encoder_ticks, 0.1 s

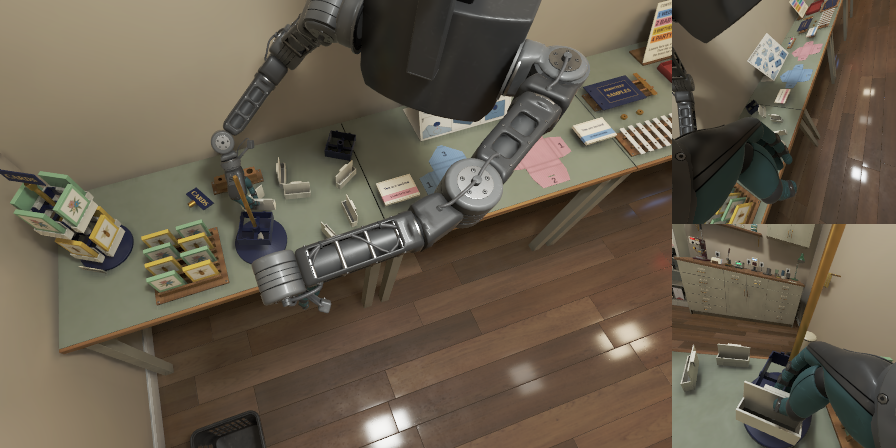R joints -32 36 14 87 91 -54 -58, 287 -428 157, -13 33 -94, 91 40 1, 5, tips 15 36 124, 24 56 126, 7 56 125, -10 43 56. L joints 85 -7 -84 36 98 -104 -129, 587 -31 494, 27 3 -96, 96 9 28, 23, tips 15 -28 125, 24 -66 126, 6 -66 125, -10 -40 66. Torso joints 691. Base. Camera 792 148 1311, -42 -22 -88, -44 90 -1
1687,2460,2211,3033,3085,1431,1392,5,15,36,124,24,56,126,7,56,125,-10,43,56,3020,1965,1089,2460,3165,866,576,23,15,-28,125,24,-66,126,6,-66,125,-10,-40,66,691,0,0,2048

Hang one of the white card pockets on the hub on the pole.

1732,2470,2182,3000,3069,1424,1398,0,17,51,119,23,49,122,6,47,121,-10,43,56,3019,1966,1089,2461,3165,866,576,23,15,-28,125,24,-66,126,6,-66,125,-10,-40,66,691,0,0,2048
